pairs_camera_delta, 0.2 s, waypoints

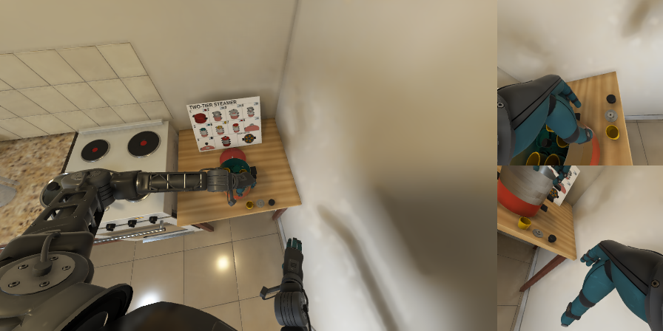R 165 366 669, 20 37 91, 23 -92 32, 96, tips 15 -12 123, 21 106 124, 4 106 125, -13 107 122. L -8 113 757, 2 53 85, -81 51 -30, 31, tips 15 -15 124, 15 -79 126, 6 -43 74, -10 -40 66. Base. Head 25 63. Camera 1740, 0 -45 -89

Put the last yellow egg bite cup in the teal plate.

R: position x=+0 y=+0 z=+0 index index_x=+0 index_y=+0 index_z=+0 ring ring_x=+0 ring_y=+0 ring_z=+0 | L: position x=+13 y=+35 z=+27 rotation rx=+5.0 ry=-4.9 rz=-2.0 grip=-1 thumb thumb_x=-1 thumb_y=+0 thumb_z=+0 index index_x=+0 index_y=+0 index_z=+0 middle middle_x=+0 middle_y=+0 middle_z=+0 ring ring_x=+0 ring_y=+0 ring_z=+0 | base forward=+0 left=+0 turn_left=+0.0
